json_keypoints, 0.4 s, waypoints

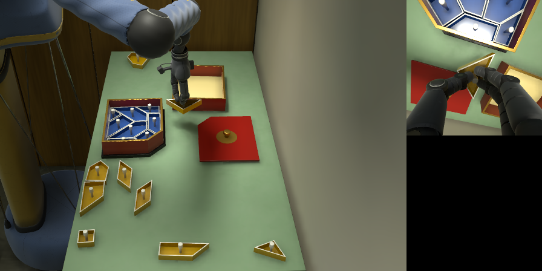R 571 -285 936, 3 2 -100, -7 100 2, 3, tips 0 -13 177, 15 9 177, -15 16 179. Base. Camera 291 -1763 1955, 19 76 -62, 97 -23 2
{"arm": {"points": [566.8, -287.4, 1055.7, 571.4, -296.1, 935.6, 569.8, -273.5, 936.1], "thumb": [0.0, -13.1, 176.8], "index": [15.2, 8.5, 177.2], "middle": [-15.2, 15.6, 178.5]}, "base": [0.0, 0.0, 0.000]}

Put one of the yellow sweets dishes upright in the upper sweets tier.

{"arm": {"points": [584.4, -193.3, 1055.5, 585.1, -197.8, 935.2, 593.9, -179.8, 936.2], "thumb": [0.0, -9.2, 175.3], "index": [15.2, 8.1, 178.1], "middle": [-15.2, 11.0, 177.5]}}
